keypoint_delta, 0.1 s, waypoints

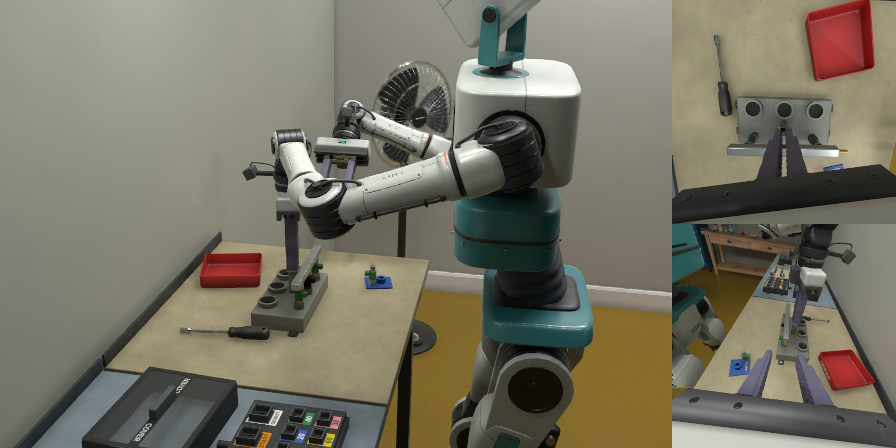R -12 638 1758, -19 57 -80, -97 0 23, 44. L -94 705 1551, 0 100 0, 4 0 100, 7. Base. Camera 1588, 0 37 93, 100 0 0

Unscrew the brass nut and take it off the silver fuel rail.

R500500500 L498500500490500492510500511
